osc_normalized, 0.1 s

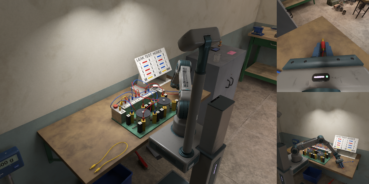R 385 -578 19, -40 -72 -56, -88 48 0, 17. Base. Camera -557 998 1094, 62 -59 -52, -68 -73 1

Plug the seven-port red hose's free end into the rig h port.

[0.000, 0.000, 0.000, 0.000, 0.000, 0.000, 0.99, 0.000, 0.000, 0.000]
